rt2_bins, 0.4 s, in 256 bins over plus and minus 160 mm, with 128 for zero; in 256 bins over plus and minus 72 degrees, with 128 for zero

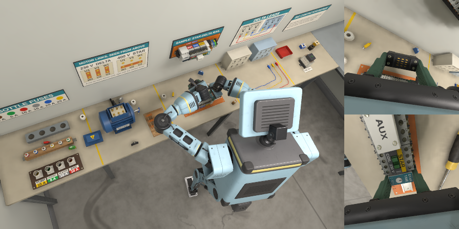R 564 44 73, 0 -1 -100, 96 28 0, 44. L 578 222 254, 72 -4 -69, 32 -87 38, 63. Base. Camera -168 680 1560, 37 -19 -91, -15 -98 14

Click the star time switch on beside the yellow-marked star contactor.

0 126 127 128 128 128 128 177 128 128 128 128 128 128 131 128 128 128
